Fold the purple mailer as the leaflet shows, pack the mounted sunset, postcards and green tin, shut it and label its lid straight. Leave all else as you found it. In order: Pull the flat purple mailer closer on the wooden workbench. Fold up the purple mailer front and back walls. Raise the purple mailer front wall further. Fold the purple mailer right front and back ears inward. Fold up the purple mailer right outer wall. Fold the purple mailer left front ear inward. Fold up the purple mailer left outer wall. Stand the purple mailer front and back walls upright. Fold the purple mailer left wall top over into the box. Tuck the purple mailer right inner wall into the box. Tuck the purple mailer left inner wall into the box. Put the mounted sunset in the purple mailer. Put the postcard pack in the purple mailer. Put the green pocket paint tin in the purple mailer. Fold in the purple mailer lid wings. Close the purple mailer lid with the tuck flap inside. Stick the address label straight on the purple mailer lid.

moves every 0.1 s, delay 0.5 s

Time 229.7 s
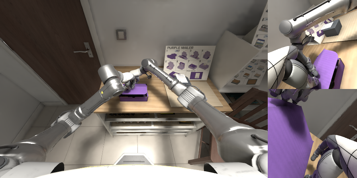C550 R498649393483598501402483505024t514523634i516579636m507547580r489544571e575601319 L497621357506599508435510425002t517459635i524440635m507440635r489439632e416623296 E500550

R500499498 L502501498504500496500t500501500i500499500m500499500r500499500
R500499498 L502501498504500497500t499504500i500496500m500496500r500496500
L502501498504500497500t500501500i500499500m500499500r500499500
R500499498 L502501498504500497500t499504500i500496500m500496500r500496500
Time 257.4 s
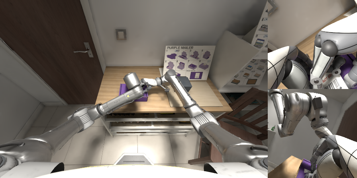C550 R510638362433570478427432504018t514525634i516572635m507547575r489543570e591622294 L499642373499600503513503401036t514476634i525423635m506423635r489423631e432623302 E500550

R508498489t500500499m500501502 Li500495501
R509498490t500501499 Lt500498500
R510497491 Lt500498500i500494501
R510497492t500502500 L498503499i500493501
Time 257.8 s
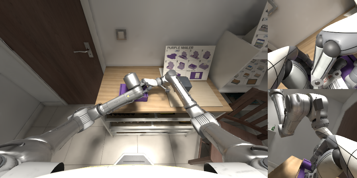C550 R510638361433571478427432504018t514526635i517573635m507546578r489543571e592623293 L499642373500600503513503401036t514477634i525425635m506423635r489423631e432623301 E500550

R509498494
R509498495t500502500 Li500493502
R509498495
R505499496
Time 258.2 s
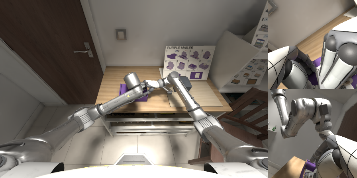C550 R513638357433571478427432504018t515526634i517573635m507547580r489543571e595624289 L499642373499600503513503401035t514476634i525426635m506423635r489423631e432623302 E500550

Lt500501500
R499499500 Li500492501
R499499500
R500499500
